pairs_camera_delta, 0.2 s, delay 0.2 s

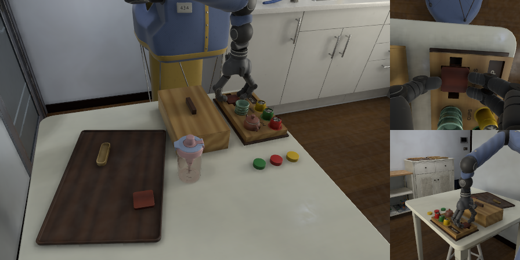R 150 -124 1127, -3 78 62, 95 -17 26, 47, tips 0 -37 162, 15 33 161, -15 33 161. Camera 636, 3 -78 -62

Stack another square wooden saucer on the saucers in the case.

position x=+0 y=-3 z=-2 grip=+5 thumb thumb_x=+0 thumb_y=-3 thumb_z=+2 index index_x=+0 index_y=+1 index_z=+0 middle middle_x=+0 middle_y=+1 middle_z=+0
